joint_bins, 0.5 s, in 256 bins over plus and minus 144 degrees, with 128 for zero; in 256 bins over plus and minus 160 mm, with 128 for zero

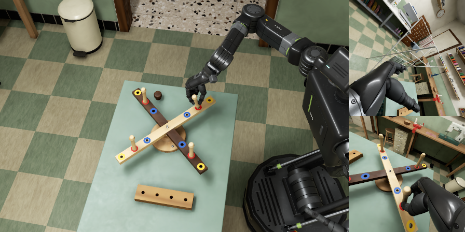R joints 92 64 -75 119 66 -76 82, 497 -230 126, -1 32 -95, 94 -31 -11, 3, tips 15 33 124, 16 58 125, 7 45 62, -10 43 56, -22 42 51. L joints -1 61 79 142 77 -92 129, 329 420 378, 88 -46 -6, -42 -84 34, 96, tips 15 12 123, 21 -106 124, 4 -106 125, -13 -107 122, -28 -104 102. Torso joints 205. Base. Camera 686 693 1464, -6 -54 -84, -99 16 -4

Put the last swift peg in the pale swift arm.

123 134 128 134 120 137 133 1 128 128 128 128 128 128 128 128 128 128 128 128 128 128 128 128 128 128 128 128 128 128 255 128 128 128 128 128 128 128 128 128 128 128 128 128 128 128 128 128 128 128
